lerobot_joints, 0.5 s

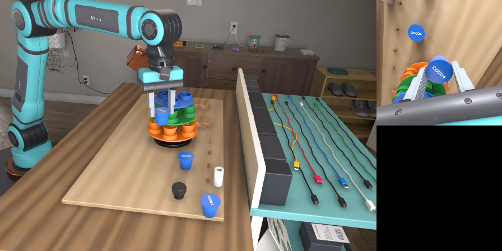R joints 32 21 71 0 88 -148, 746 -430 177, 0 0 -100, -90 -43 0, 47. Camera 820 -1137 492, 0 89 -45, 100 2 4
{"j1.pos": 32.2, "j2.pos": 20.9, "j3.pos": 71.0, "j4.pos": 0.2, "j5.pos": 87.7, "j6.pos": -147.7, "grip.pos": 42}

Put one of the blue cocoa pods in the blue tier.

{"j1.pos": 25.8, "j2.pos": 18.9, "j3.pos": 68.0, "j4.pos": 0.1, "j5.pos": 93.0, "j6.pos": -135.6, "grip.pos": 40}
